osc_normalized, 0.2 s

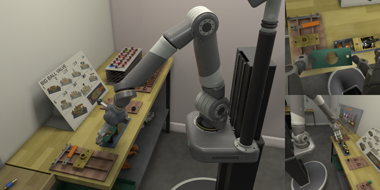R 536 29 119, 37 -20 -91, -46 -89 1, 117, tips 0 -73 176, 30 117 163, 0 67 178, -30 117 163. Base. Camera 306 1044 932, 5 -85 -52, -100 -3 -4

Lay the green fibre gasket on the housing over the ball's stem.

[-0.089, -0.259, 0.073, -0.002, 0.000, 0.036, -0.33, 0.000, -0.006, -0.004, 0.000, 0.009, -0.009, 0.000, 0.007, -0.001, 0.000, 0.007, -0.006, 0.000, 0.000, 0.000]
